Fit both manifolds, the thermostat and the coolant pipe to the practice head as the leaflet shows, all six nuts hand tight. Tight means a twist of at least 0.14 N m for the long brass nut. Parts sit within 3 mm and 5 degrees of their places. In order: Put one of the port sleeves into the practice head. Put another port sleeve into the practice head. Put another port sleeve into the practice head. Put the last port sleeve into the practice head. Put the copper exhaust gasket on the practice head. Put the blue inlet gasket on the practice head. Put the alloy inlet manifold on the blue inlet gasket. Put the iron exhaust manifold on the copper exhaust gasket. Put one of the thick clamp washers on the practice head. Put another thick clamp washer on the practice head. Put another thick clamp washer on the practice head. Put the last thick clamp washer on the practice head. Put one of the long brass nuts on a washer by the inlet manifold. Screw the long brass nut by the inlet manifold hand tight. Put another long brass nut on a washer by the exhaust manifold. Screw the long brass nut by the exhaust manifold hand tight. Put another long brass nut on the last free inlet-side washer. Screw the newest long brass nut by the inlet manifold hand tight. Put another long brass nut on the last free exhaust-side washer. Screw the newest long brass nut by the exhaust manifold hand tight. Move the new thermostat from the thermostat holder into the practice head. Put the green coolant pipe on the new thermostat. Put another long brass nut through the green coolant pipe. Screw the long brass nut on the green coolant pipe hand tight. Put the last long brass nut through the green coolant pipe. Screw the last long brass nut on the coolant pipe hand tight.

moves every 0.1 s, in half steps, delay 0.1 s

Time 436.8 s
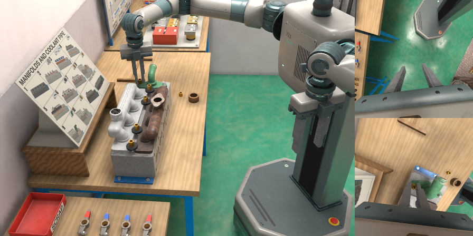C537 R449710594500600500600500505016e499648663 L579674439500600500595500531058e648631396

hold
hold
hold
hold
R500498503501500501515
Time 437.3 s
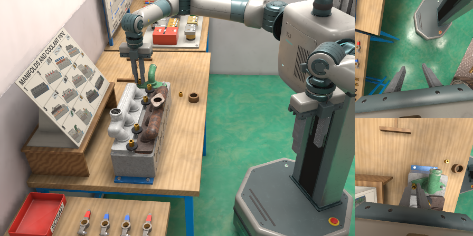C537 R449710594500600500598500482016e499648663 L579674439500600500595500531058e648631396

R500498503501500501509
hold
hold
R503498500500492500500
R503498500500452500500
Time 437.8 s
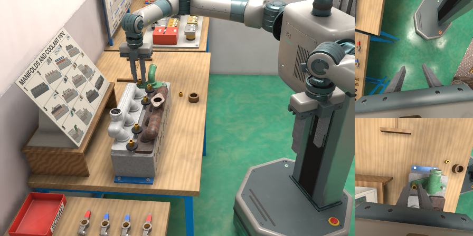C537 R449710595500600500598500482025e499648663 L579674439500600500595500531058e648631396

R501500501499406499500e498496496
R501500501499372499500
R501498501500356500500
R501496501500352500500
R501498501500350500500
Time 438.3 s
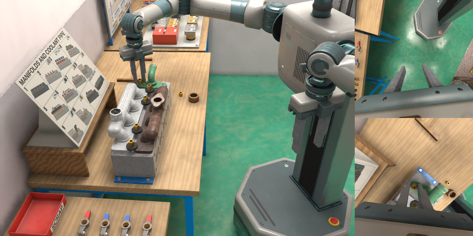C537 R449710595500600500586500552025e499648663 L579674439500600500595500531058e648632397

R501498501500348500500
R501500501500348500500e500498500
R501498501500348500500
R501498501500348500500
R501500501499348499500
